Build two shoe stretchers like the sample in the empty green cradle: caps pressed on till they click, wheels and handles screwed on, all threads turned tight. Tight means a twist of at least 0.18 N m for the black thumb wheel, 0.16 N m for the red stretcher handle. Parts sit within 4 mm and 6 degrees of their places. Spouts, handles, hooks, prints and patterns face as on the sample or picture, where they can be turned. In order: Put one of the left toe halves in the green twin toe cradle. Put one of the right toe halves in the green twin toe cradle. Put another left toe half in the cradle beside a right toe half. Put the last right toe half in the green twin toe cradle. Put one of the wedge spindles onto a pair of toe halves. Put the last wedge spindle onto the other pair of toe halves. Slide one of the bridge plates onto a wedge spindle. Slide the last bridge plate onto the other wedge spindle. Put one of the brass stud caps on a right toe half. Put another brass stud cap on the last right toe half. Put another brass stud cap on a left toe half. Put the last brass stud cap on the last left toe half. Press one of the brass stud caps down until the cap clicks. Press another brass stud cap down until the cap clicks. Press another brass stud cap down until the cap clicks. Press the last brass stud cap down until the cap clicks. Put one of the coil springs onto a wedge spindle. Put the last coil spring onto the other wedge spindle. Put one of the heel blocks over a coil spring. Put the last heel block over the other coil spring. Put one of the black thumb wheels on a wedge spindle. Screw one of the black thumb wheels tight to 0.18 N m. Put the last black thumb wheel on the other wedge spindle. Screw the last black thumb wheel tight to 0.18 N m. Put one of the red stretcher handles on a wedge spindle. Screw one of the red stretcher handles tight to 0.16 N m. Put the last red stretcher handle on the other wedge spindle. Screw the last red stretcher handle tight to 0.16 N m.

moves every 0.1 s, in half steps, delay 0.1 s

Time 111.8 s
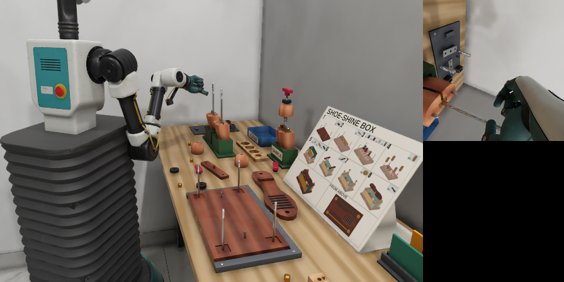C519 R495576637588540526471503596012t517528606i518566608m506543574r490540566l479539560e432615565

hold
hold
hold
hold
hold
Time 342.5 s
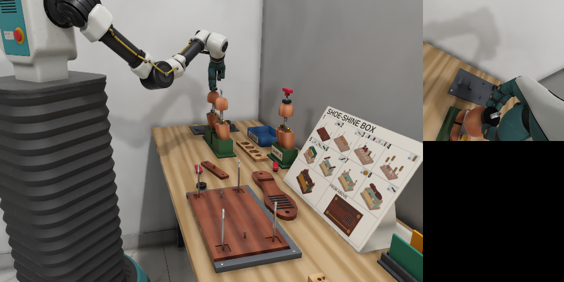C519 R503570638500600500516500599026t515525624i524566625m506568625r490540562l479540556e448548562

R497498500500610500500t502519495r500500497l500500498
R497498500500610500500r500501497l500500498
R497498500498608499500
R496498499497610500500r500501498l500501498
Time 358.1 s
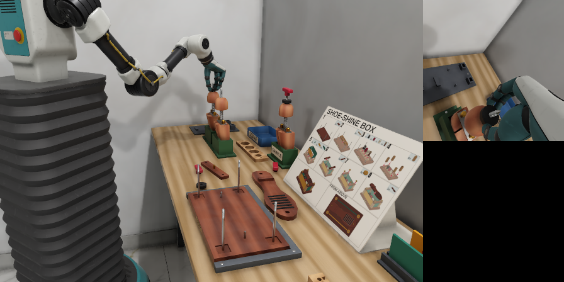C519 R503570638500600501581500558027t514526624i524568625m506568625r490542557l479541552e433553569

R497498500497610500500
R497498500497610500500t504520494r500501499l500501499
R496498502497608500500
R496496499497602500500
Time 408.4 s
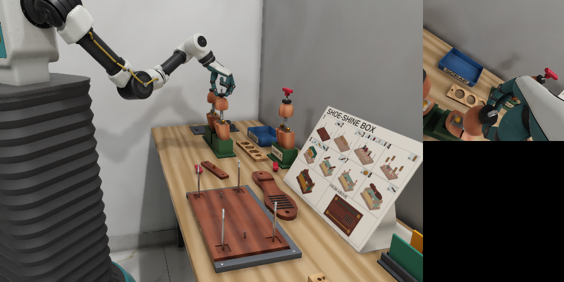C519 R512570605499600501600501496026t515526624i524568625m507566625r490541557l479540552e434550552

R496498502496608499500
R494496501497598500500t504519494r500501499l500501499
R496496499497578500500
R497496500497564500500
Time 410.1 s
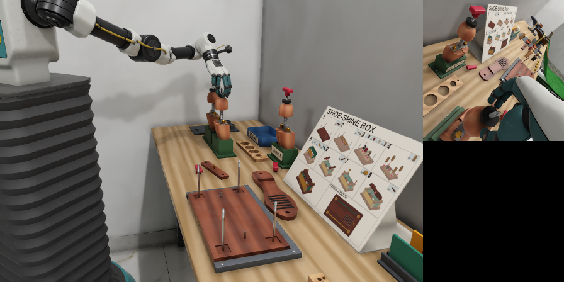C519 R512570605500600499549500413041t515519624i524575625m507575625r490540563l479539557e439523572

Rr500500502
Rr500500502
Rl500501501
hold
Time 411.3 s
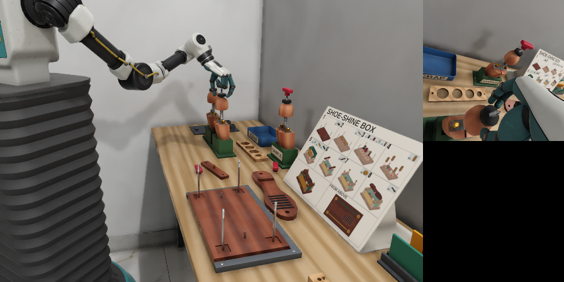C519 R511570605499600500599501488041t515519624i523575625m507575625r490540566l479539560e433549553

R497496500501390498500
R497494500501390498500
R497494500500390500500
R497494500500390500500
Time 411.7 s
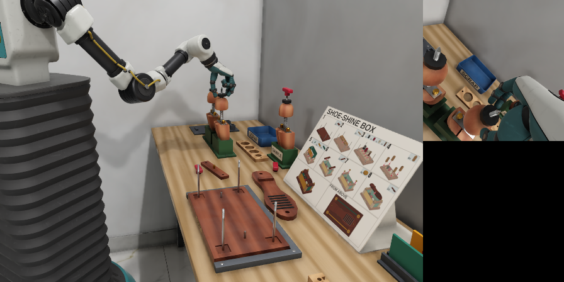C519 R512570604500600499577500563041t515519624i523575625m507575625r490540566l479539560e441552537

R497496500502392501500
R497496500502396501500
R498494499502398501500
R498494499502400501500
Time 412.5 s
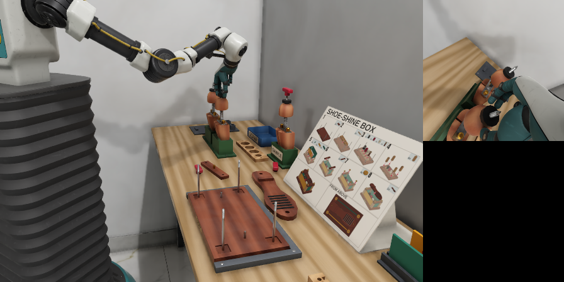C519 R512570605500600500456500590041t515519624i523575625m507575625r490540566l479539560e459531542

R496494499500452500500t500505500i500494500m500495500
R496496499500464500500t501506499i500497499m500497499r500500499l500500499
Rt500504500i500495500m500495500r499500500l501500500
R494494498498500499500i500496500
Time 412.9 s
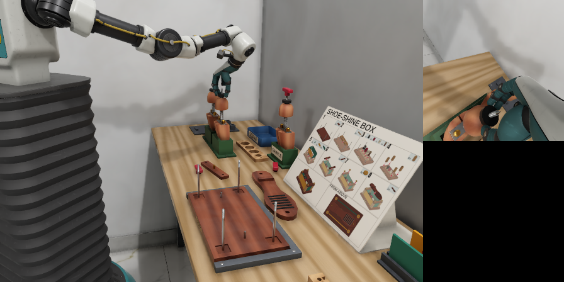C519 R512570605500600500434499575032t515524624i523570625m507570625r490540566l479539559e461517552

R495496496498520499500t500497501i500501501m500496501
R497496495500536500500t500503500i500499500m500499500
R495496493500542500500t501512498i500495499m500497499r501501498l500500498
R494496498500544500500t502520495i499489497m499492497r501500497
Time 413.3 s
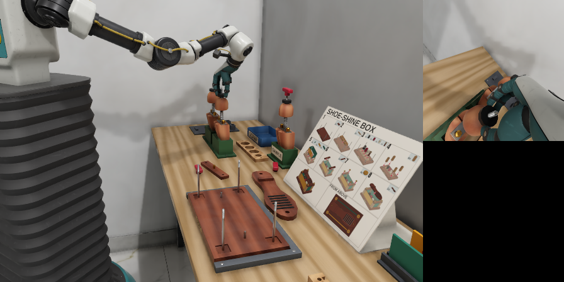C519 R512570605500600500448500585030t515523624i523569626m507568625r489540566l479539559e460525546

R494496501500546500500i499489497m499491497l501500497
R496496502500560500500t503512497i499490498m500493498r500500497
R496496499500580500500t503512497r500500497l501500498
R496496499500594500500t503514497m500494498r500500497l500500498
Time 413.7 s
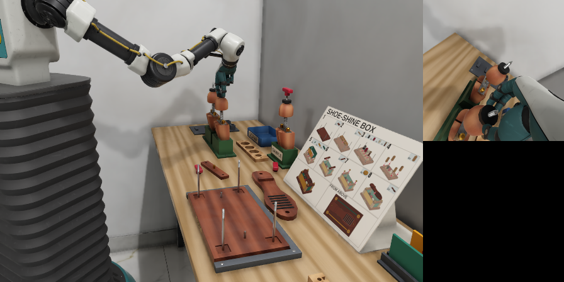C519 R512570605500600499494501600026t514525624i524568626m506566625r490540562l479539556e455541533

R496496499500602500500r500500497l500500498
R494498501500604500500t503517495i498490497m499493497r500500497l500500498
R496498502500608500500t504519495i498489497m500492497l500501498
R497498500500614500500t504520495r499501498l500501498
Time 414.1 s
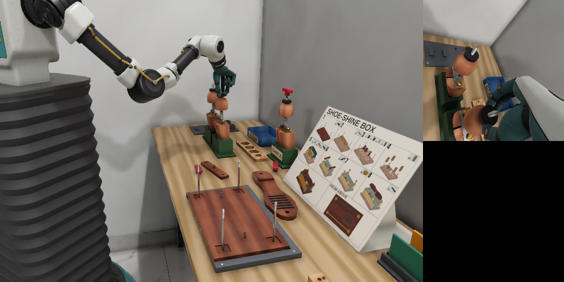C519 R511570604499600501565500576026t514526624i524567626m506565625r491540559l479540553e444551533

R497496500498614499500
R497496500497612500500l500501499
R496498502497614500500r500501499l500501499
R497498500497614500500
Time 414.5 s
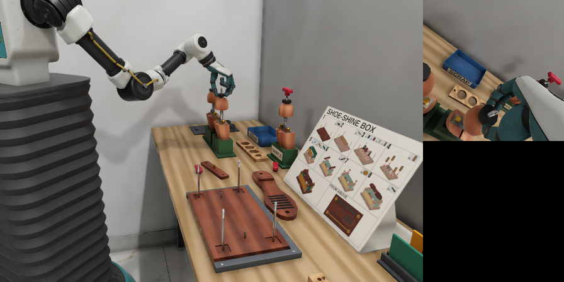C519 R512570604500600501600500502025t514526624i524568626m507565625r490541557l478541552e434551550

R497496500497608500500t504518495r500501499
R497496500497604500500
R496496499497586500500
R496496499499568502500m499493498r500502499
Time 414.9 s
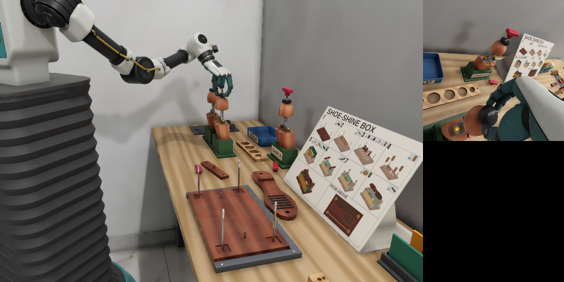C519 R512570605501600501576500434026t515526624i524567626m507565625r490542556l478541551e435537565

R496496499499560502500t503512497i498492498m500496499
R496496499499552502500t502509498i499494499m500497499r500501500
R496496499500528500500t501503500i500498500m500499500r500499500
Rt500499500i500501500m500501500
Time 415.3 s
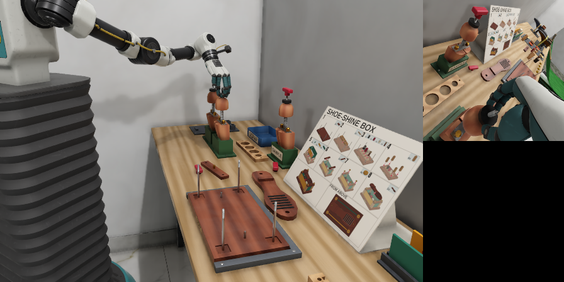C519 R512570605500600500549500413027t514525624i524568626m506566625r490543556l478541551e439523572

Rt500497500i500503500m500503500r500499500
Rt500495500i500506500m500506500r500499501
Rt501494500i500507500m500508500r500499502l501498503
Rt501496500i500504500r500499506l500498505
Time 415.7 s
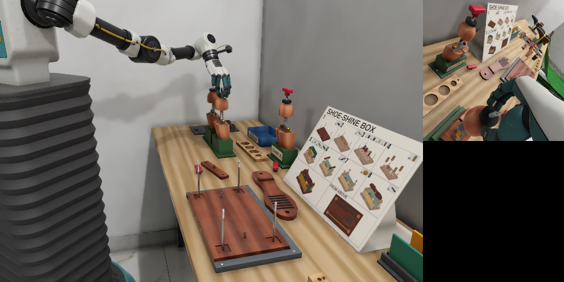C519 R512570605500600500549500413038t514520625i524574626m506572625r490541557l479541552e439523572

Rt501499500r500499505
hold
R496496499500494500500r500500502l501500502
R496496499500472500500i499500499r500500502
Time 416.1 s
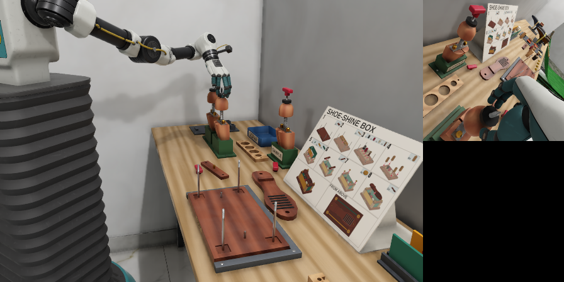C519 R512570605500600500550500413041t515519625i524575626m506575625r490540562l478539556e439524572

R497498498500450500500l500500502
R497498498498438499500r500500502l500500502
R498496499498430499500r500500502
R497496500500412500500r500500502
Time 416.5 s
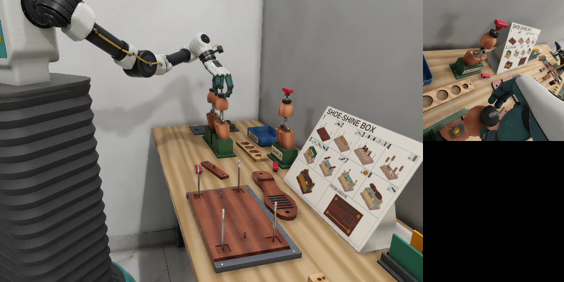C519 R512570605500600500582500443041t515519625i523575625m506575625r490540565l478539559e435539564

R498496499502398501500
R497496498500392500500
R497496498501392498500
R497496500501392498500
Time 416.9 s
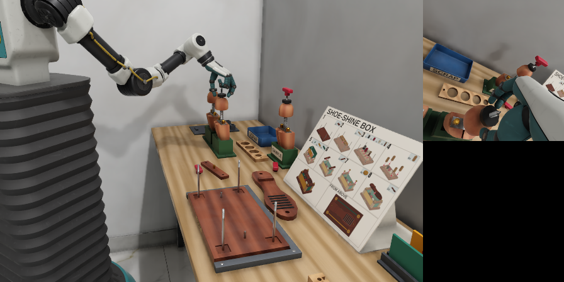C519 R512570605500600499599500515041t515519625i523575625m506575625r490540566l479539559e434551548

R497494500500390500500
R497494500502390501500
R497496500502392501500
R498496499502394501500
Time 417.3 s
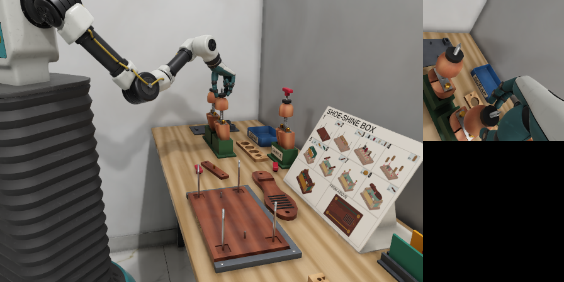C519 R511571605501600499556501583041t515519625i523575625m506575625r490540566l479539559e445550533

R498494499502396501500
R498494499502398501500
R497494500500404503500
R497494500500418503500
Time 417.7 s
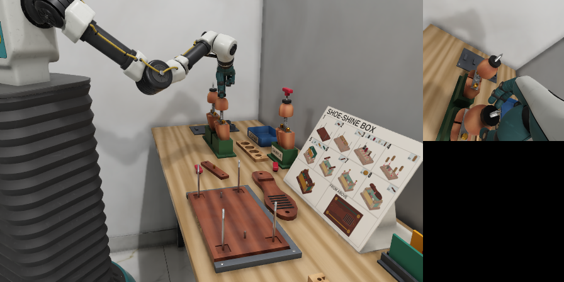C519 R512571605501600499486501599041t515519625i523575625m506575625r490540566l479539559e456539535

R497494500502434501500
R497496498500444500500
R496494499500446500500t500508500i500494500m500493500
R496494499500456500500t500503500i500500501m500499500
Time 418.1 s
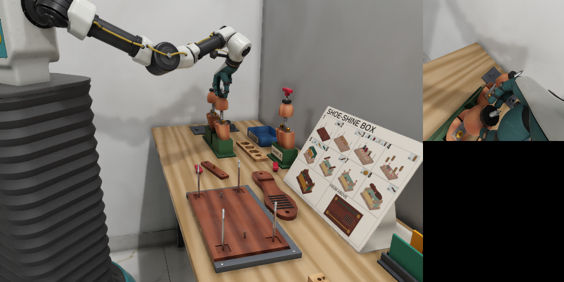C519 R512571605500600499444500583038t515520625i523574625m506573625r490540566l479539559e460525547

R496494499501470498500t500509498i500497500m500496499r500500499l500500499
Rt500505500i500495500m500495500r499500500l500500501
R495496496500506500500t500503500m500496500
R495496496500524500500t500499500i500499500m499500500r500500501
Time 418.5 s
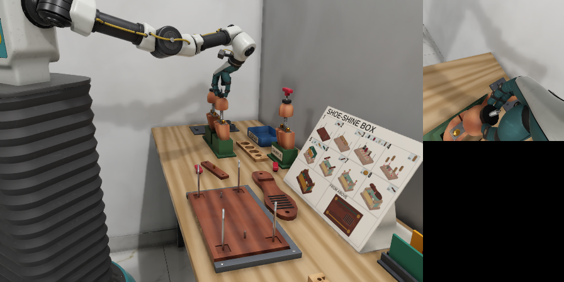C519 R512570605500600500434500575030t515525624i523571625m506570625r490540566l478539559e461516552

R495496496498536499500t501509498i500498499m500498499r500500499l501500499
R495496496498542499500t502516495i499495498m500494497r500500497l501500497
R494496498500542500500t502519494i499492498m500492497
R496496499502542501500t502517495i499491498r500500497l501500497
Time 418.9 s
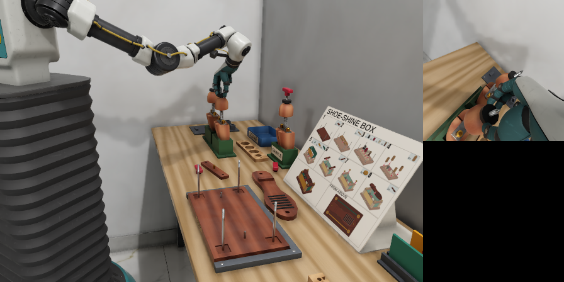C519 R512570604500600499459501591027t515528623i524571625m506569625r490540564l479539557e458532541

R494496501500558500500i499489498m500491498r500500497
R496496499500582500500l501500498
R496496499500596500500t503517495m500491497r500500497l500500498
R496496499500600500500l500500498
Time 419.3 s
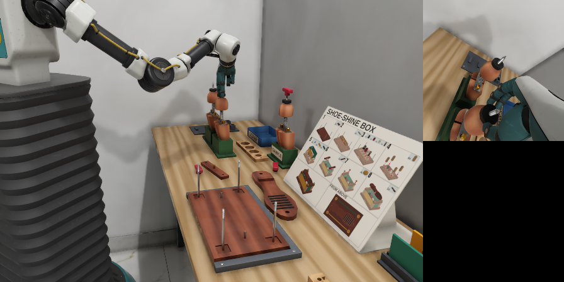C519 R512570604500600499513501599026t514528624i524570625m506568625r490540561l479539555e453544531

R496496502500604500500
R496496502498608499500t504518495r500501497l500501498
R497496500498612499500
R497496500498614499500
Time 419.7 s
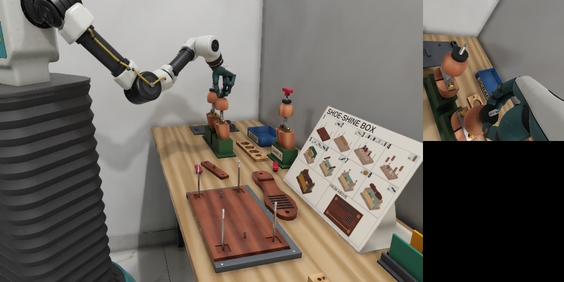C519 R512570605500600500580500560026t515528624i524570625m506568625r490541557l479540552e440553537

R497496500497614500500m499492498r500501499l500501499
R497496500497614500500
R497496500497614500500
R497496500497610500500r499502499l500501499
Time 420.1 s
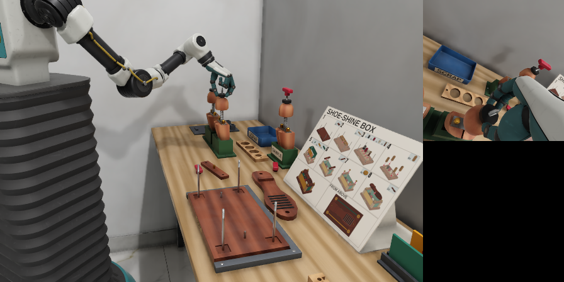C519 R512570605500600501598501482026t516528624i524570625m505567625r490541557l478541551e433548554

R497496500497602500500
R496496499497584500500
R496496499497568500500
R497496500500560500500
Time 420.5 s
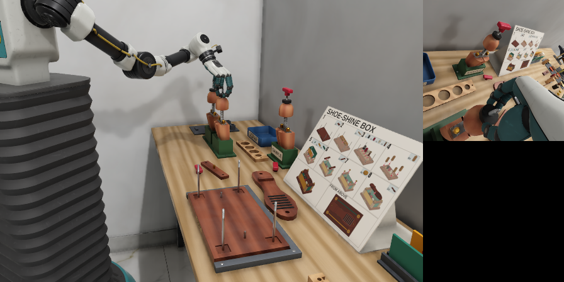C519 R512570605500600500568500427026t516528624i524570625m505567625r490543556l478542551e437533567

R496496499500552500500t502514496i499492498m500495498
R496496499500530500500t501505499i499497499m500498499
R496496499t500499500i500501500m500501500
Rt500497500i500503500m500503500
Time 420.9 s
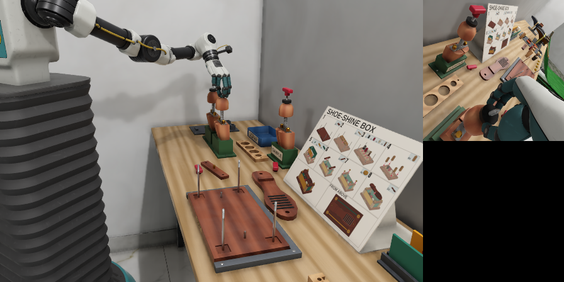C519 R512570605500600500549500413028t515526624i524571625m505568625r489543556l478542551e440523572

Rt500495500i500505500m500505500
Rt500493500i500505500m500506500r500498504l501498503
Rt500495500i500502500m501504500r500499504l501497505
Rr500498507l501498506
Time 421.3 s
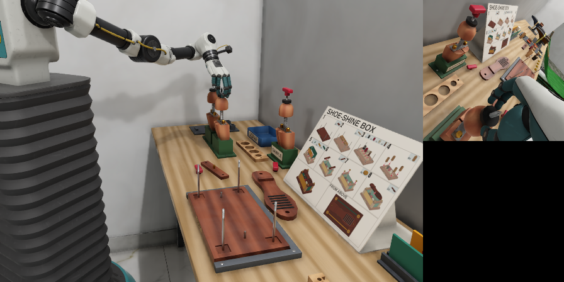C519 R512570605500600500549500413040t515520624i524576625m506574625r490541559l478540553e440523572

R496494499500496500500r500500504
R496496499500476500500r500501503l500500504
R497496498500454500500r500500502l500500502
R497498498498442499500r500500502l500500502
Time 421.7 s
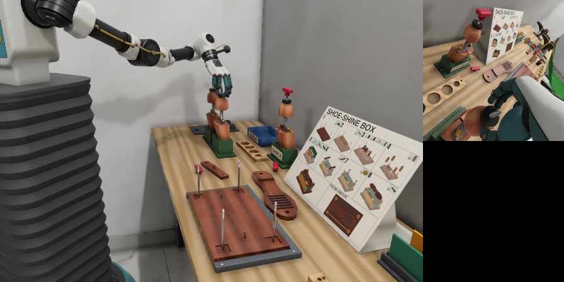C519 R512570605500600500559500419041t515519624i524575625m506575625r490542563l478539558e439526571

R497496498498436499500
R496498499500420500500r500499501
R498498499502402501500
R497496498500394500500r500499501l501500500
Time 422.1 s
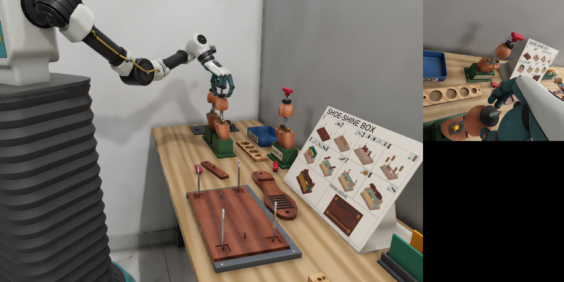C519 R512571605500600499592500461041t515519624i524575625m506575625r490541565l478539559e434542561

R497494498501392498500
R497494500501390498500
R497496500502392501500
R497496500502390501500
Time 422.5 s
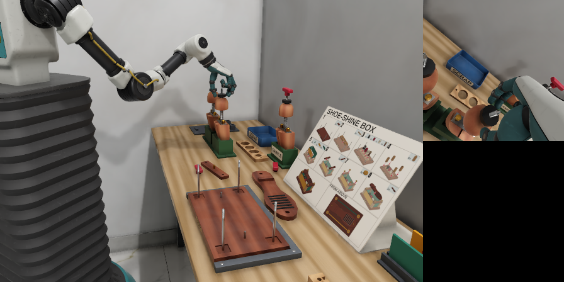C519 R512571604500600499587500549041t515519624i524575625m506575625r490540566l479539560e438553540

R497496500502392501500
R498494499502394501500
R498494499502396501500
R498494499502398501500
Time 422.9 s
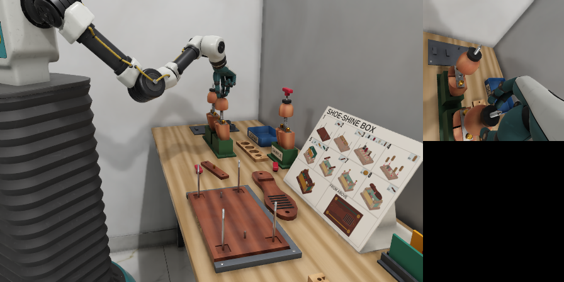C519 R512571604501600499527501596041t515519624i524575625m506575625r490540566l479539560e450547531

R497494500502400501500
R497494500502412501500
R497494500500430503500
R498494499500442500500
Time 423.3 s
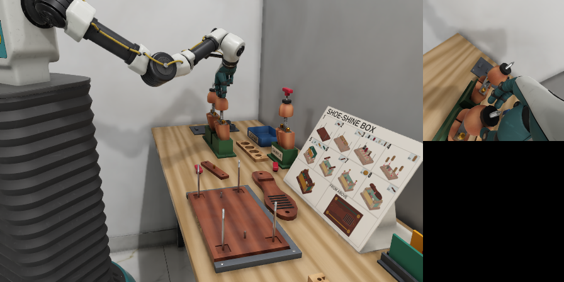C519 R512571605500600499465500594041t515519624i524575625m506575625r490540566l479539560e458533540

R497494500500444500500t500503500i500497500m500497500
R496496499500452500500t500504500i500494500m500495500
R494494498500466500500t500506500i499497500m500497500r500500499l500500499
Rt500503500i500495500m500495500r501500500l500499500
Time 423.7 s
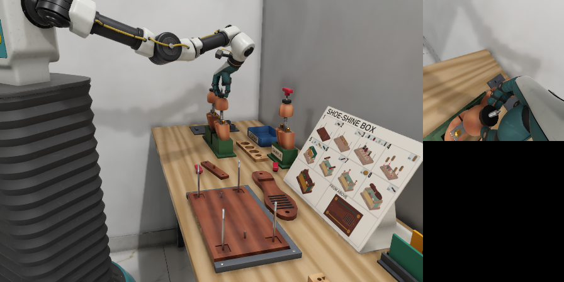C519 R512571605500600500437500578034t515522624i524571625m506571625r490540566l479539559e460521549

R495494496498500499500t500503500i500495500m500496500
R495496496498518499500t500498500i500498500m500495500r500500501l500500501
R495496496501534498500t500504499i499498499m500499499r499500500l500501500
R495496496501540498500t501513497i499496498m500497498r499500498l500501498
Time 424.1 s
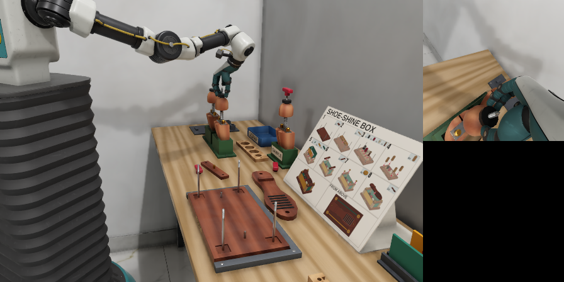C519 R512571605500600499444501583030t515523624i524568625m506567625r490540566l478539560e460525547

R494496498500542500500t502521495i499492498m500494497r500500497l501500497
R494496501500542500500t503514497i499494499m500495499r500500497l501501497
R494496501500552500500t503511498i499493499r500500497l501501497
R496496499500574500500r500500497
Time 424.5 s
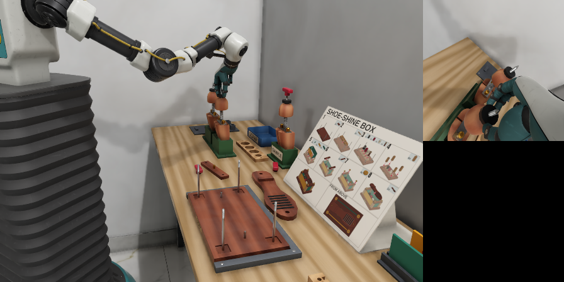C519 R512570605500600499469501595027t514527624i524569625m506568625r490540563l479540557e458534540

R496496499500592500500i499492498r500500497l500500498
R496496499500598500500t503513497i499492498m500494498r500500497l500500498
R497496500501604498500t503517496i499490498m499493498l500500498
R497496500501608498500t504518495m499493497r500501497l500501498
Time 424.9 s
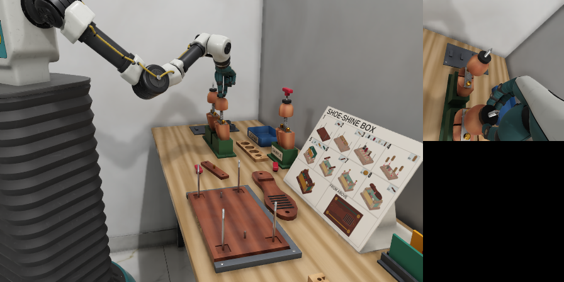C519 R512570604500600500544500590026t514526624i524568625m506567625r490540559l479540553e448549531

R496496502500612500500t504519495i498488497m499491497l500501498
R496498502497614500500m500491497
R497498500497614500500
R497498500498614499500m500493498r500502499
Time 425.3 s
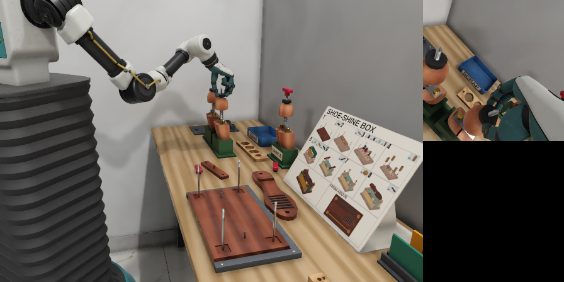C519 R512570604499600501596500529026t515526624i524568625m506566625r490541557l478541552e436552544

R497498500497614500500
R497496500497610500500
R497496500497606500500
R496496502497592500500
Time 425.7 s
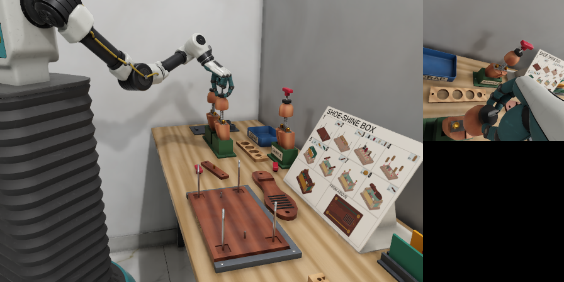C519 R512570605500600501587500451026t515526624i524568625m506566625r490543556l478541551e434542561

R496496499497572500500
R496496499497560500500
R496496499500556500500t502512497i499492498m501496499l500500499
R496496499500538500500t501505499i499496499m500498499
